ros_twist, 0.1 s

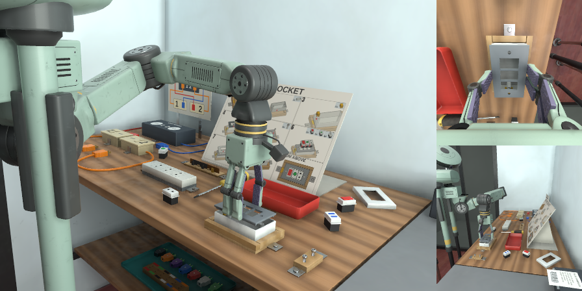R 412 -337 66, 0 0 -100, -91 40 0, 65. Base. Camera -281 -521 384, 91 33 -27, 35 -94 4

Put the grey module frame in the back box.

twist: {linear: {x: 0.004, y: -0.004, z: -0.007}, angular: {x: 0.02, y: -0.03, z: -0.04}}
gripper: {position: 0.060}
cmd_vel: {linear: {x: 0.000, y: 0.000}, angular: {z: 0.00}}
